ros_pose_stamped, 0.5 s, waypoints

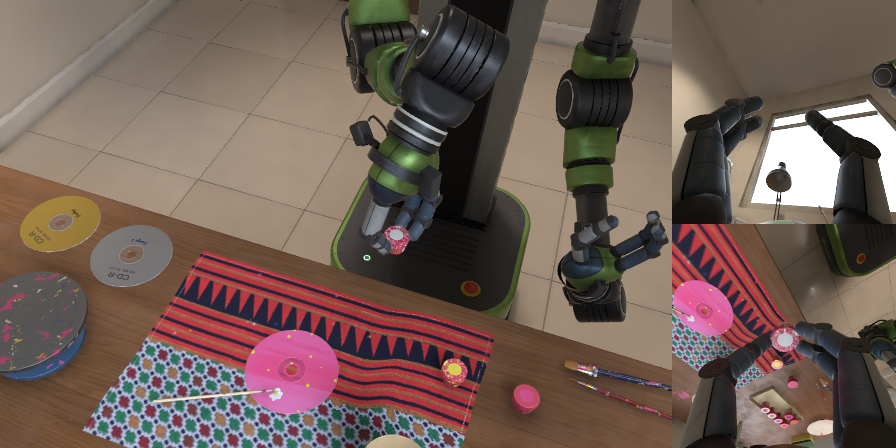R 614 34 145, -4 0 -100, -90 43 3, 24, tips 0 -21 146, 12 21 146, -12 19 146. L 436 319 93, 9 18 98, 42 -90 12, 47, tips 0 33 146, 12 -31 147, -12 -31 146. Camera 1110 140 702, -64 -24 -73, -36 93 1
right_pose: {position: {x: 0.6142, y: 0.0340, z: 0.1447}, orientation: {x: 0.532, y: -0.847, z: -0.010, w: 0.015}}
right_gripper: {position: 0.0242}
right_thumb: {thumb_x: 0.0000, thumb_y: -0.0212, thumb_z: 0.1457}
right_index: {index_x: 0.0115, index_y: 0.0207, index_z: 0.1459}
right_middle: {middle_x: -0.0115, middle_y: 0.0194, middle_z: 0.1459}
left_pose: {position: {x: 0.4358, y: 0.3186, z: 0.0934}, orientation: {x: -0.065, y: -0.076, z: -0.973, w: 0.210}}
left_gripper: {position: 0.0466}
left_thumb: {thumb_x: 0.0000, thumb_y: 0.0326, thumb_z: 0.1458}
left_index: {index_x: 0.0115, index_y: -0.0312, index_z: 0.1467}
left_middle: {middle_x: -0.0115, middle_y: -0.0309, middle_z: 0.1464}

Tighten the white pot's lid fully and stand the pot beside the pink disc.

right_pose: {position: {x: 0.6510, y: -0.0293, z: 0.0622}, orientation: {x: 0.539, y: -0.843, z: -0.008, w: 0.003}}
right_gripper: {position: 0.0094}
right_thumb: {thumb_x: 0.0000, thumb_y: -0.0130, thumb_z: 0.1434}
right_index: {index_x: 0.0115, index_y: 0.0143, index_z: 0.1439}
right_middle: {middle_x: -0.0115, middle_y: 0.0119, middle_z: 0.1438}
left_pose: {position: {x: 0.4358, y: 0.3188, z: 0.0933}, orientation: {x: -0.065, y: -0.077, z: -0.973, w: 0.210}}
left_gripper: {position: 0.0465}
left_thumb: {thumb_x: 0.0000, thumb_y: 0.0329, thumb_z: 0.1456}
left_index: {index_x: 0.0115, index_y: -0.0311, index_z: 0.1467}
left_middle: {middle_x: -0.0115, middle_y: -0.0313, middle_z: 0.1467}
